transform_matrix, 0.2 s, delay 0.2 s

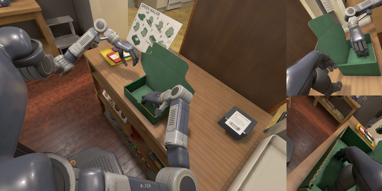R 481 16 876, 0 2 -100, -30 95 2, 88, tips 15 -5 124, 21 98 125, 4 98 125, -13 99 122, -28 99 105. L 489 270 992, 12 -36 -93, -62 70 -35, 36, tips 15 -22 124, 21 -72 125, 4 -73 126, -12 -73 121, -27 -75 109. Base. Camera 204 -292 1485, 37 51 -77, 86 -51 7
right matrix: -0.955 -0.297 0.004 0.481 -0.297 0.955 0.023 0.016 -0.011 0.021 -1.000 0.876; gripper: 0.088; thumb: 0.015 -0.005 0.124; index: 0.021 0.098 0.125; middle: 0.004 0.098 0.125; ring: -0.013 0.099 0.122; little: -0.028 0.099 0.105
left matrix: -0.778 -0.617 0.116 0.489 -0.612 0.704 -0.361 0.270 0.141 -0.352 -0.925 0.992; gripper: 0.036; thumb: 0.015 -0.022 0.124; index: 0.021 -0.072 0.125; middle: 0.004 -0.073 0.126; ring: -0.012 -0.073 0.121; little: -0.027 -0.075 0.109
base: 0.000 0.000 0.000

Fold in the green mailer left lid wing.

right matrix: -0.955 -0.296 -0.001 0.482 -0.296 0.955 0.022 0.015 -0.005 0.021 -1.000 0.867; gripper: 0.073; thumb: 0.014 0.000 0.125; middle: 0.003 0.100 0.126
left matrix: -0.675 -0.722 0.153 0.549 -0.708 0.574 -0.413 0.280 0.210 -0.387 -0.898 0.998; little: -0.027 -0.076 0.109
